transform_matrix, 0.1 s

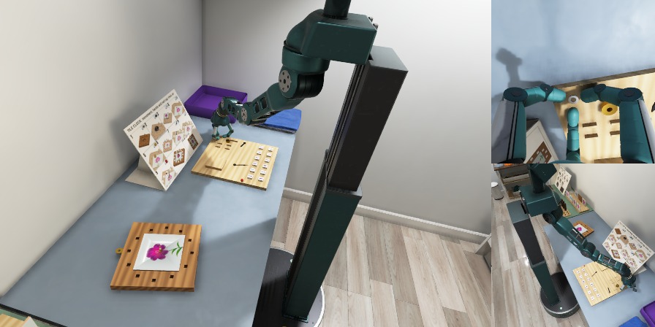R 435 -451 14, 0 0 -100, -74 68 0, 26, tips 0 -22 136, 18 11 136, -18 11 136. Base. Camera 88 841 857, 12 -79 -60, -97 -21 9
matrix: -0.677 -0.736 -0.002 0.435 -0.736 0.677 -0.004 -0.451 0.004 -0.001 -1.000 0.014; gripper: 0.026; thumb: 0.000 -0.022 0.136; index: 0.018 0.011 0.136; middle: -0.018 0.011 0.136
base: 0.000 0.000 0.000

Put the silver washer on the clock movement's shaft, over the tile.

matrix: -0.676 -0.737 0.000 0.435 -0.737 0.676 -0.007 -0.451 0.005 -0.005 -1.000 0.012; gripper: 0.027; index: 0.019 0.011 0.137; middle: -0.019 0.011 0.136
